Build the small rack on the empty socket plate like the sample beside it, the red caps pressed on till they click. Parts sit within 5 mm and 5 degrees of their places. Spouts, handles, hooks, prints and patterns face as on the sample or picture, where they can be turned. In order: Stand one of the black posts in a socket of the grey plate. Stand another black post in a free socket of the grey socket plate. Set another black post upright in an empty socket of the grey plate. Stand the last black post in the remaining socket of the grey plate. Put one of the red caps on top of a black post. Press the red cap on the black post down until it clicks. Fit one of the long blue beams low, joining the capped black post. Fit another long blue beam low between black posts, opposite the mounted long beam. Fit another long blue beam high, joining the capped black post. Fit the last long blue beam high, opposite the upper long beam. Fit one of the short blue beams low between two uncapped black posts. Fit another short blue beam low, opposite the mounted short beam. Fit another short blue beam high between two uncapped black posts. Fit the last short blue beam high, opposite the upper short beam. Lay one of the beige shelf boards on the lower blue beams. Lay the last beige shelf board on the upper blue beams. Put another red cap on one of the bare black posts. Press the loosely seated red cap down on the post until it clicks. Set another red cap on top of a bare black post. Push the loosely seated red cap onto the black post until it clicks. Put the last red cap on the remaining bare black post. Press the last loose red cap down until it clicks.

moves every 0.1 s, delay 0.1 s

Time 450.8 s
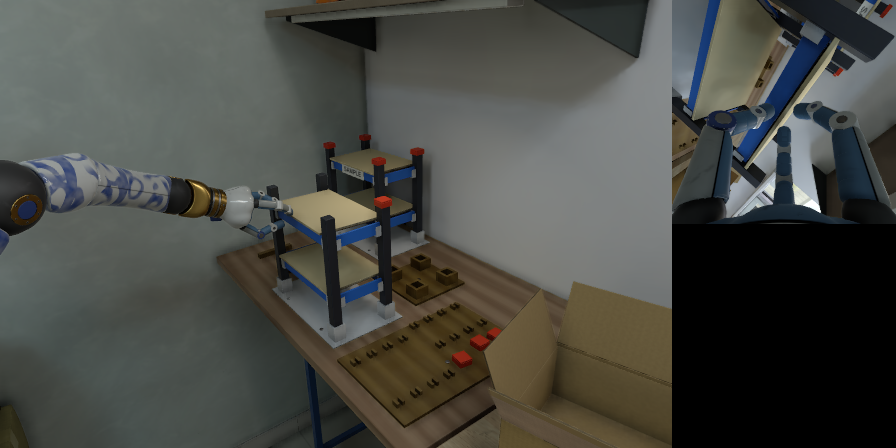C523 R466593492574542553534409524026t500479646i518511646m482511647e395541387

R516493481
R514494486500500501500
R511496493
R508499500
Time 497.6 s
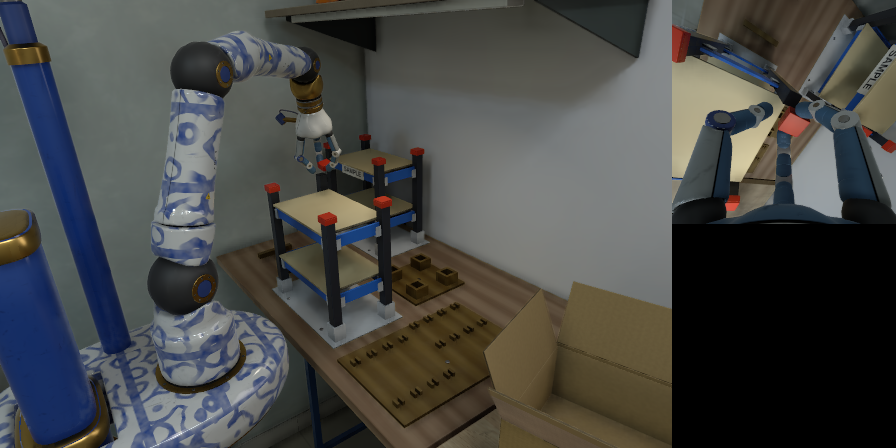C523 R485578533506597525584481551031t500477647i521512647m480512647e448513444

hold
hold
hold
Rm506500498
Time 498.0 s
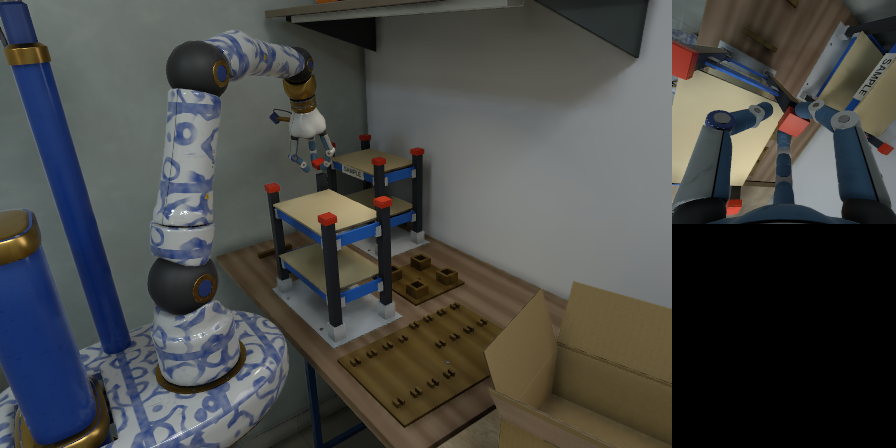C523 R484578533506596526584481551031t500477647i520512647m479512647e448513443

R500500500
hold
hold
hold
R499505499500500498500
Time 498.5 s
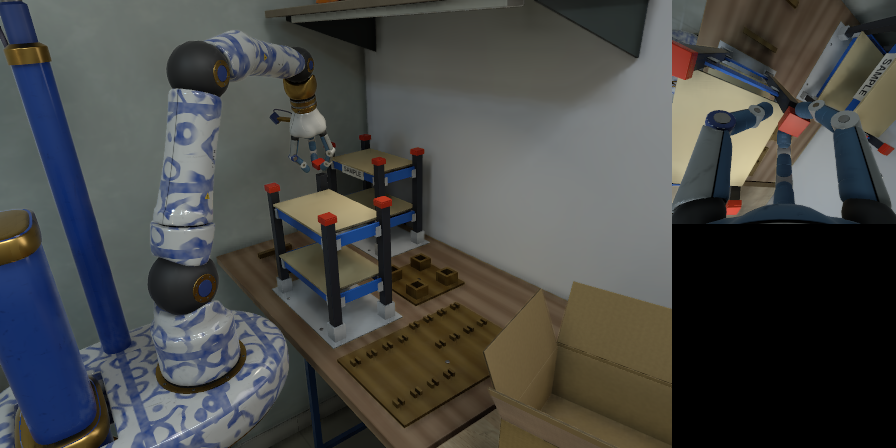C523 R483578533506596526584481551031t500477647i520512647m480512647e448513443

R498510499501500496500
R498511501501500496500i494499498m506499498
R499510502
R500507505500500499500
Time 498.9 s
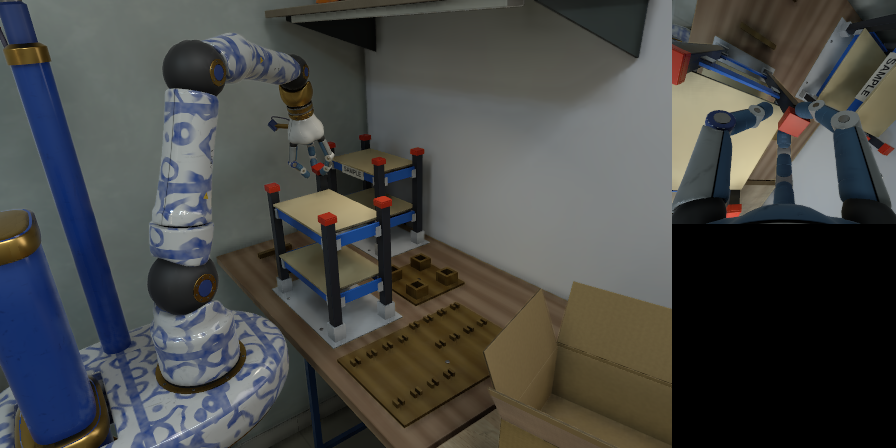C523 R483582534510596527583477551031t500477647i520512647m480512647e447512443

R501503507
R502500507498501500500
R502501505494501501500
R501502504489500502500
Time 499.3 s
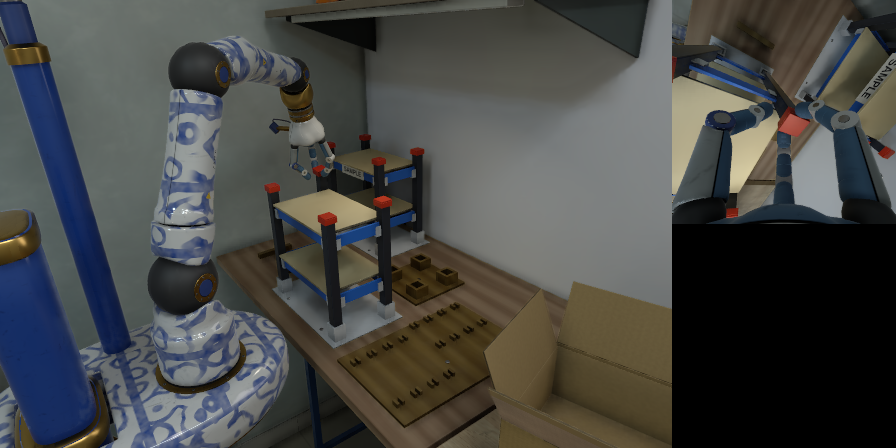C523 R484583536510597521583480551031t500477647i520512647m480512647e448514447

R500503502485500503500
R500504501485500503500
R500504501488500503500i493499498
hold
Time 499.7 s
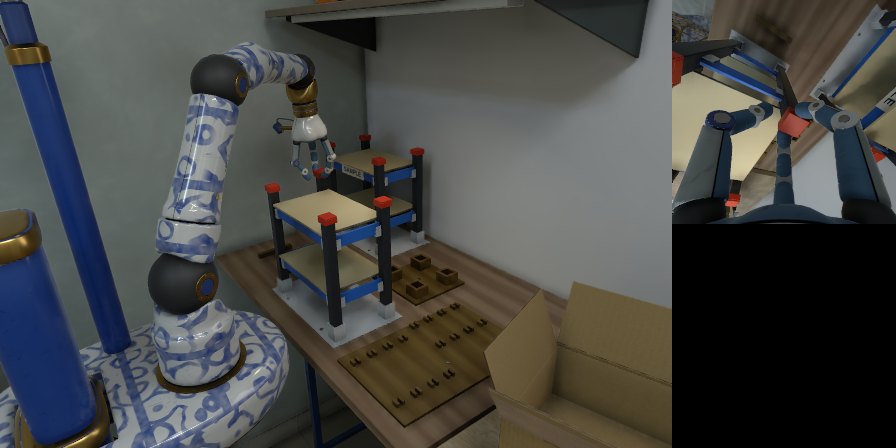C523 R484584536505600504584493554031t500477647i520512647m480512647e453520458

R499500499498500500500
hold
R500500500
hold
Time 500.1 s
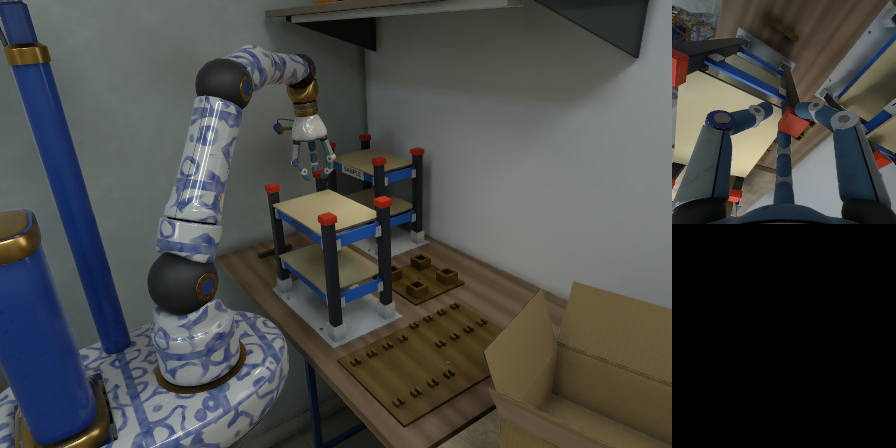C523 R484585536505600502584494554031t500477647i520512647m480512647e453521459

Rm507499498
hold
Rt500495500i498502499m502502499
Rt500493500i501504499m499503499
Ri502504499m499504499
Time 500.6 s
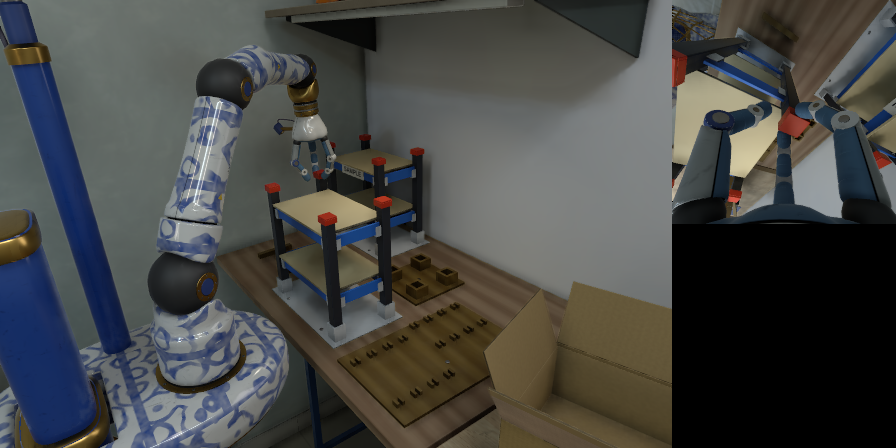C523 R484585536505600502584494554036t500473647i521513646m479513646e453521459

Ri502503499m498503499
Ri503502499m498502499
Ri503500500m497501500
R500497500i503499501m497500501
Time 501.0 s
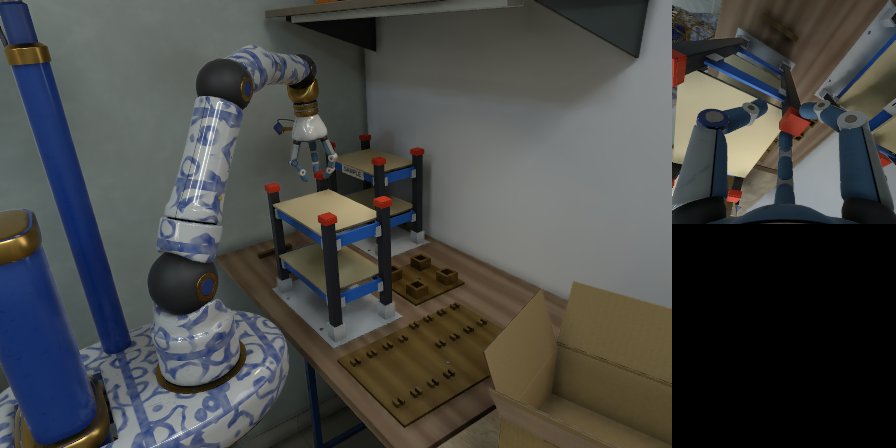C523 R484585536505600502584494554042t500470647i524516645m476516645e453521459

R500493499m498499501
R501490500500500501500
R503488502499500502500
R506490504499500503500
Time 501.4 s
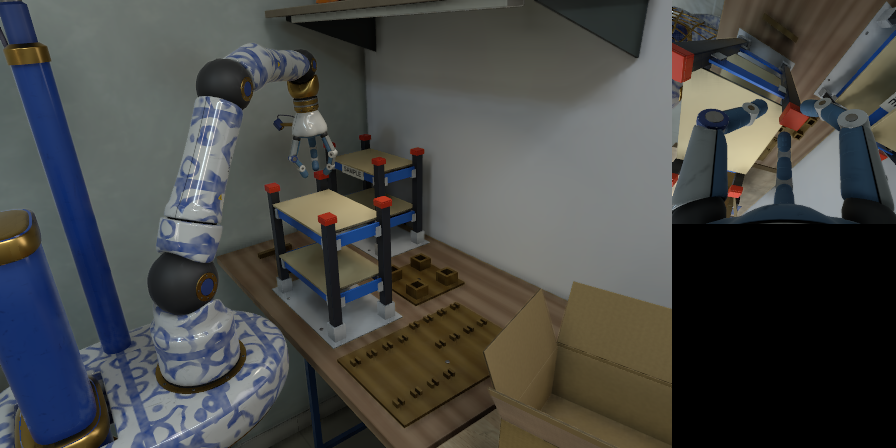C523 R484581536504600501584496554044t500470647i526515646m474515646e454521460

R509494504499500504500
R508497503
R504499502500500502500
hold
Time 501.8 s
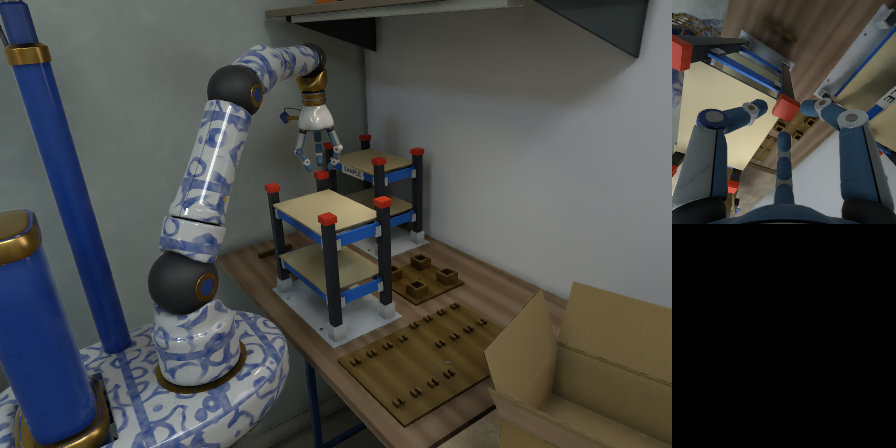C523 R487579538500600501584500554044t500470647i526515646m474515646e457524463

hold
hold
Rt500507499i496497500m504497500
Rt500512499i491495500m509495500
Rt500513499i490494500m510494500
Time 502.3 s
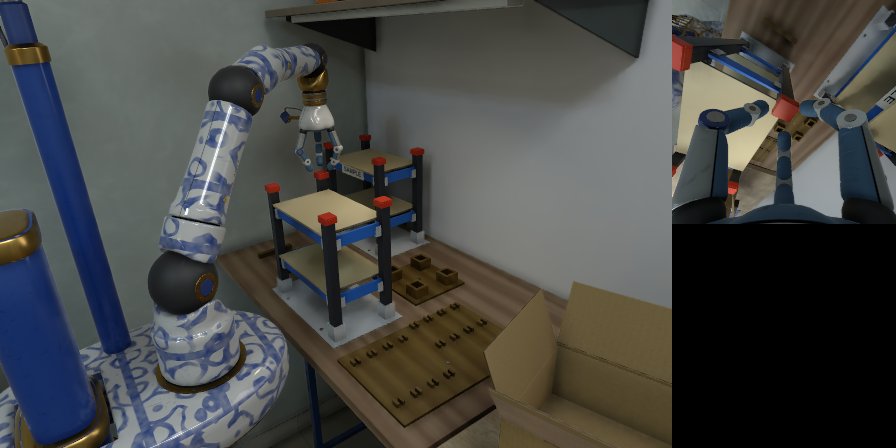C523 R487579538499600501584500554030t500479646i521512647m480512647e457524463

Rt500511500i490494500m510494500
Rt500500501i497498500m503498500
Rt500507497i490494495m510494495
Rt500502500i498499500m502499500
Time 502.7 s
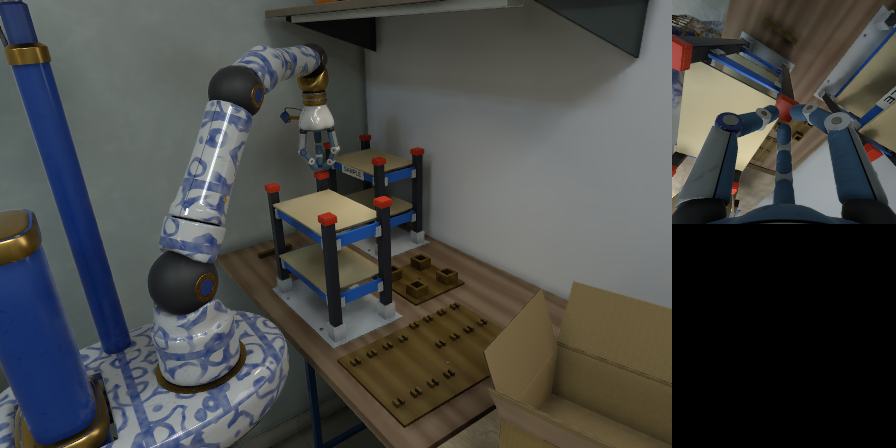C523 R487579538499600501584500554014t500485646i513507646m487507646e457524463

Rt500504501i498499501m502499501
Ri500500502m500500502
Rt500509496i489494494m511493494
Rt500500499i499499500m501499500
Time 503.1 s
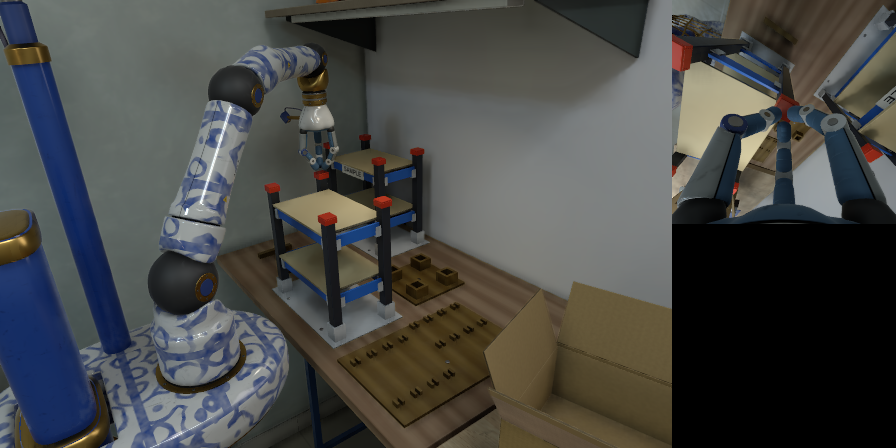C523 R487579538499600501584500554000t500492645i507504644m493504644e457524463

Rt500498501
R500502500
R501506500i501501501
R501508501
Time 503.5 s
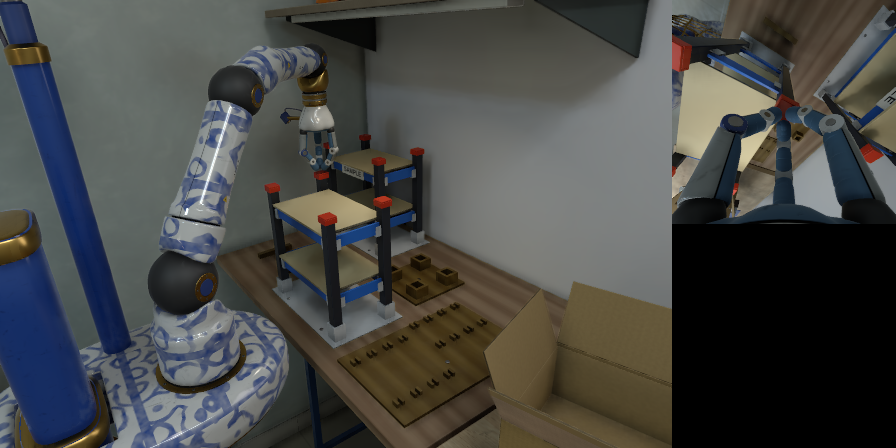C523 R487580538499600501584500554007t500489647i510505646m490505646e457524463

R500508501500500501500
R500508500
R500510500
R500513501
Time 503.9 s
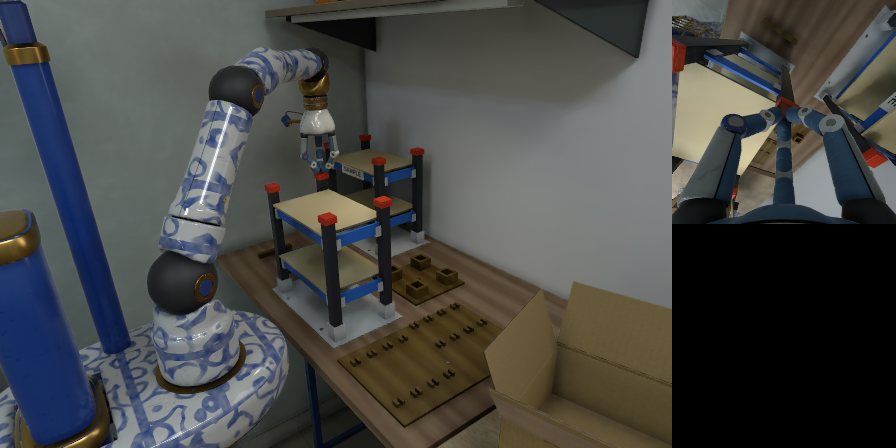C523 R487582538499600501584500554006t500490646i510506646m490506646e457524463

R500516501m500500501
R501517502t500498501
R501517502
Rt500501499i498498499m502498499
Rt500506497i493495496m507496496
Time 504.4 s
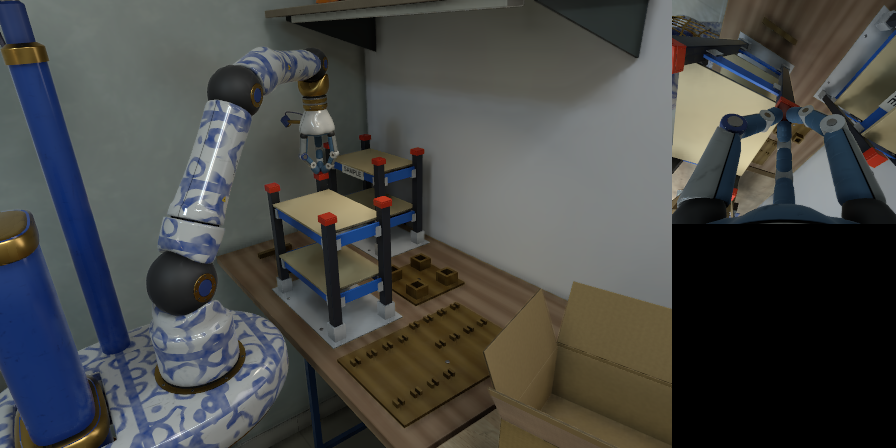C523 R487582538499600502584500554007t500489646i510506646m490506646e457524463

Rt500510496i487492493m513493493
Rt500514494i483489489m517489489
Rt500517491i479487484m521487484
Rt500515492i480487485m520488485
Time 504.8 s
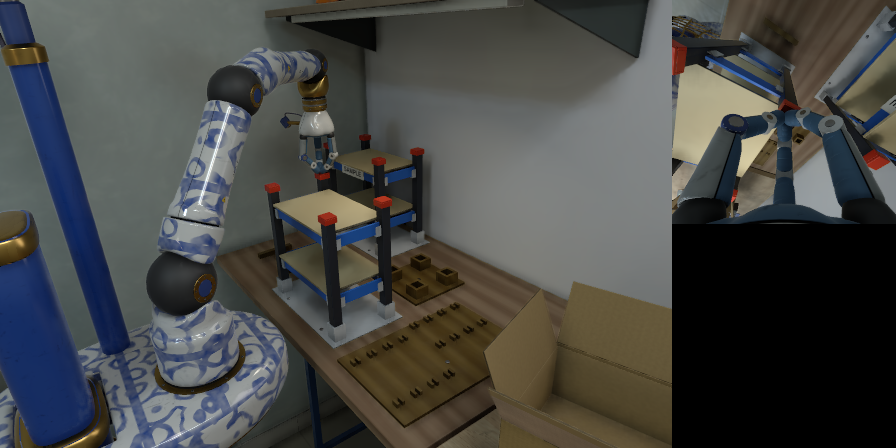C523 R486582537499600501584500554000t500495643i505504643m495504643e457524463

R502513503t500513492i481488486m518488486
R502507502t500506497i489492493m511493493
R501500502t500494502i502500501m498500501
R500490500t500489504i509504504m491504504
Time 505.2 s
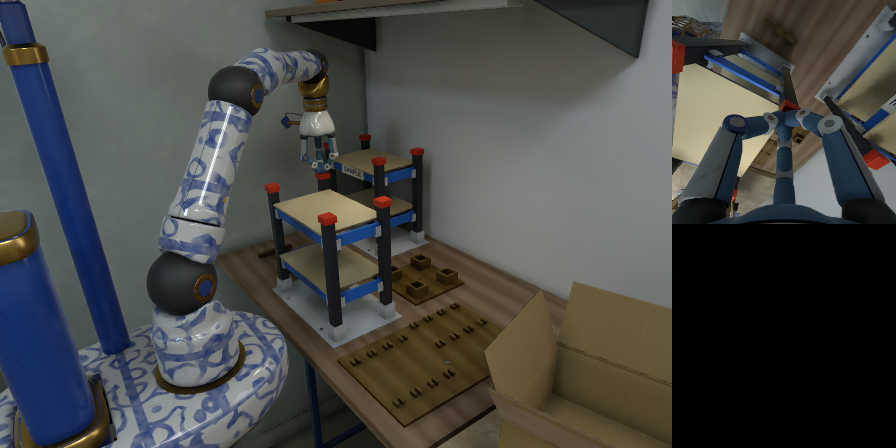C523 R487582538499600501584501554000t500493643i506504644m494504644e457524463

R499482494t500490503
R496481482t500488502i512506502m489507502
R493486471t500486501i513507501m487508501
R490488459t500484500i515509500m485509500
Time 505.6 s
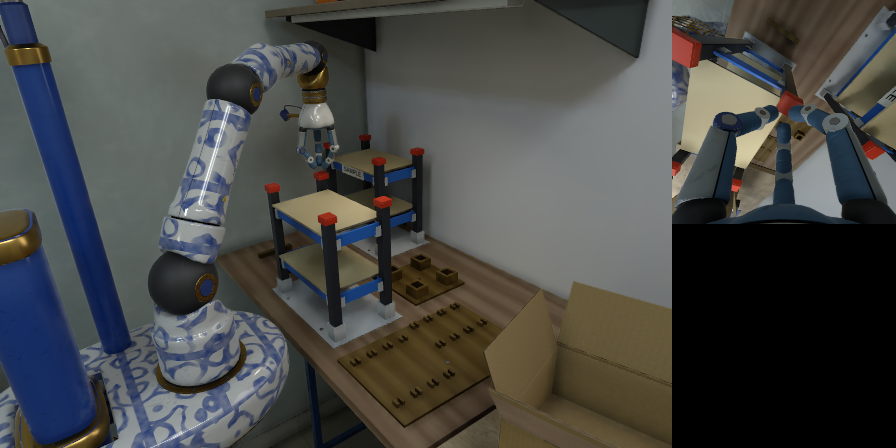C523 R486576533499600501584501554022t500480647i516509647m484509646e455520456

R488487449t500483500i516509500m484509500
R488486444t500483500i516510500m484509500
R488486444499500500500t500483500i516510500m484509500
R489488451t500483500i516509500m484509500
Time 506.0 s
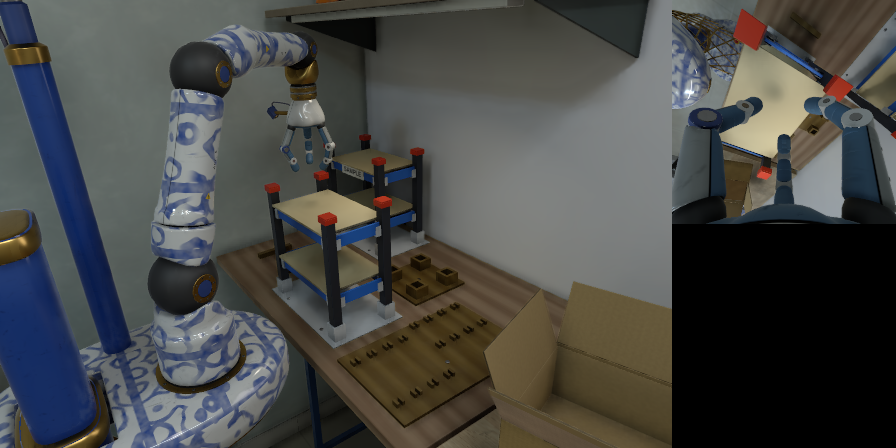C523 R480571512499600501584500554066t500458647i535520647m465520647e444510436

R491491461t500482500i516509500m484509500
R494494474t500482500i516509500m484509500
R497496485t500482500i516509500m484509500
R499498494t500483499i516509499m484509499
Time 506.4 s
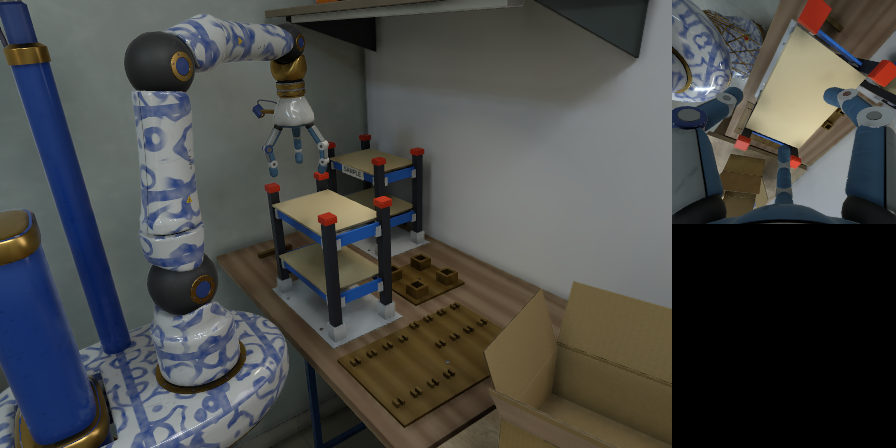C523 R476568497499600501584500554112t500435647i555532647m445532647e437508426

Rt500485499i513508499m486508499
R500500500t500492500
Rt500496500i504502500
hold
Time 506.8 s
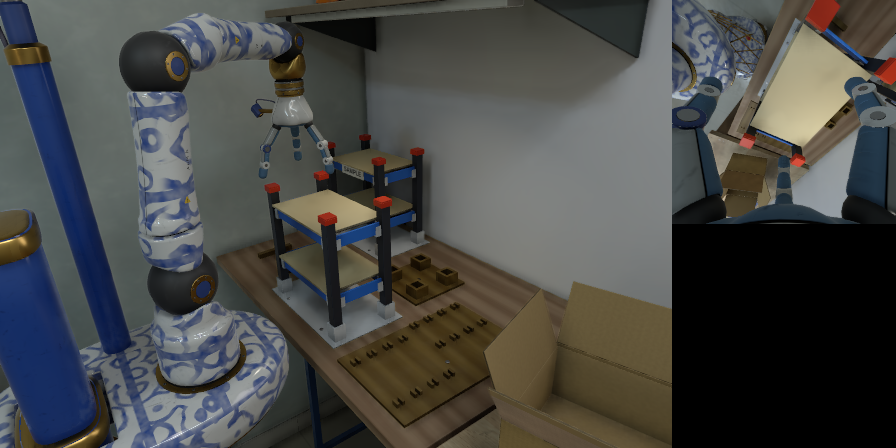C523 R476567496499600500584501554142t500418647i570541646m429541646e437508426

hold
Rt500501500
Rt500501500
hold
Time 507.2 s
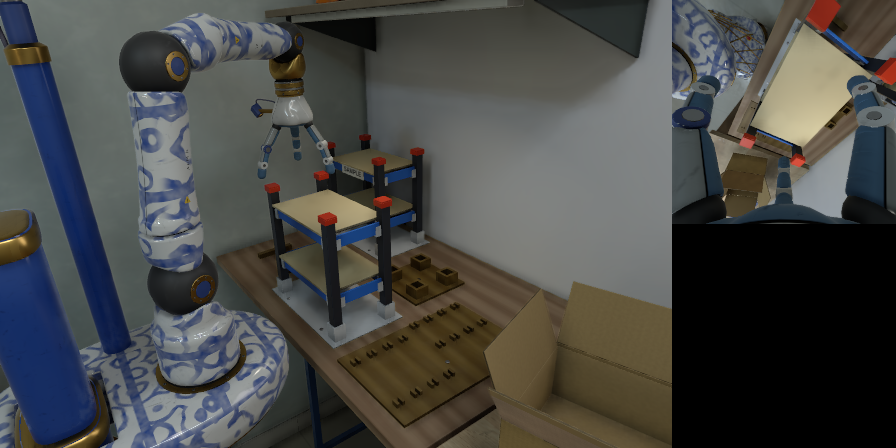C523 R476567496499600500584501554142t500418646i571541647m429541646e437508426

hold
hold
hold
hold
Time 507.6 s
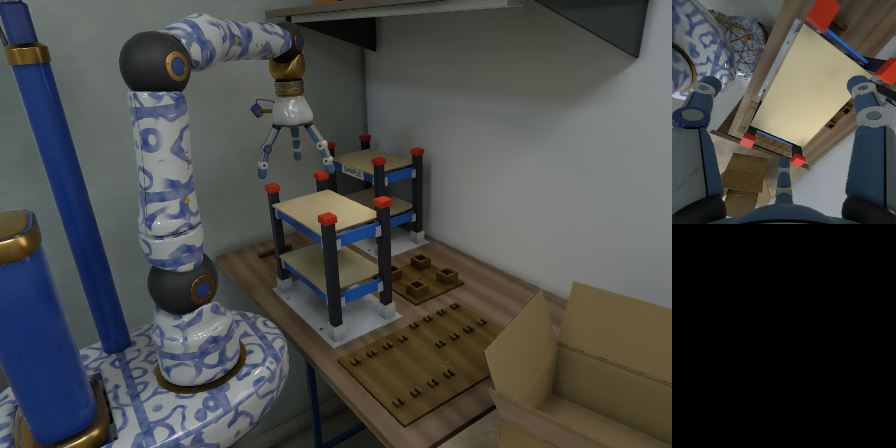C523 R476567496499600500584501554142t500418646i571541647m429541646e437508426

hold
hold
hold
hold
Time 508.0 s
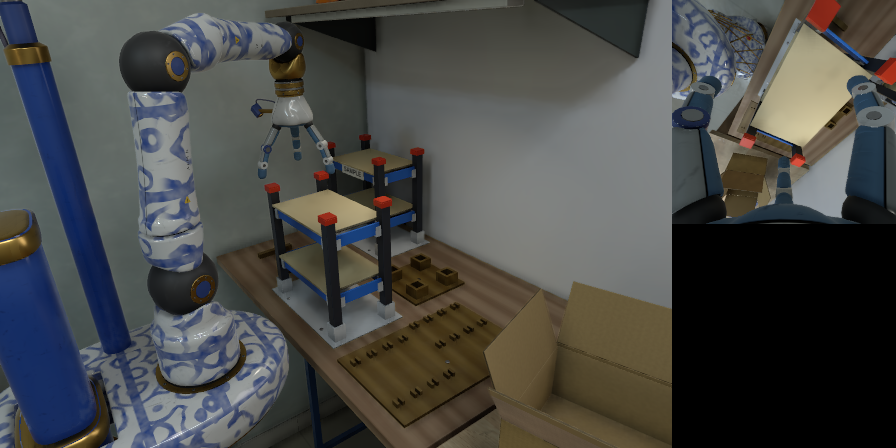C523 R476567496499600500584501554142t500418646i571541647m429541646e437508426

done
